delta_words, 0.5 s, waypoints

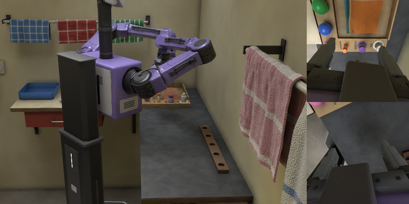R 61 534 1813, 1 100 8, 99 0 -13, 94. L 87 535 2021, 1 100 9, 99 0 -13, 94. Base. Camera 735, 0 34 94, 100 -1 0

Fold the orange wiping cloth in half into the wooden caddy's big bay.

R left 17 up 27 near 69 tipnear 4 cw 4 tipleft 1 L up 27 near 64 tipnear 4 cw 4 B500500500
